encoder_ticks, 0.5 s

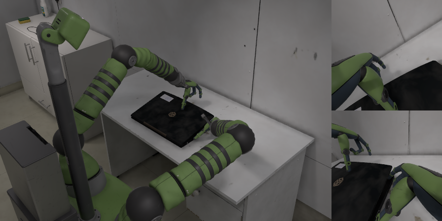R joints 6 72 33 83 33 -8 -43, 734 152 27, -7 67 -74, 98 18 7, 84, tips 16 -28 141, 16 109 144, 6 33 81. L joints -13 50 -33 83 53 11 -56, 813 313 95, 10 0 -99, -99 -1 -10, 85, tips 15 28 141, 15 -110 144, 6 -34 81. Torso joints 402. Camera -407 -913 1158, 54 64 -54, 74 -67 -5
2119,2868,2426,2989,2422,1957,1564,84,16,-28,141,16,109,144,6,33,81,1899,2613,1678,2988,2656,2171,1415,85,15,28,141,15,-110,144,6,-34,81,402

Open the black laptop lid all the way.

2075,2861,2356,2966,2475,2001,1581,87,16,-27,141,5,116,141,6,33,81,1897,2614,1675,2986,2655,2173,1417,48,90,-90,104,26,-158,116,3,-149,139,401
